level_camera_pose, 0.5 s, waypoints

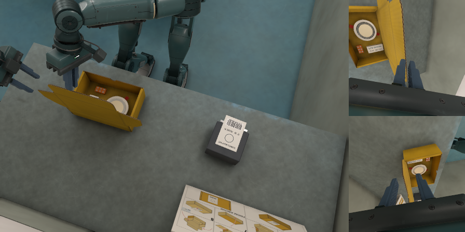R -447 853 402, 44 89 -12, 27 0 96, 40. L -285 756 352, -20 89 -41, -52 -46 -72, 8. Base. Camera 1080, 0 95 32, 100 0 0
R388713351544589488527500596040 L429689338480589459448454428008 B500500500

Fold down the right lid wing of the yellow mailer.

R389713349544589487528500596040 L424687332484584448475446420005
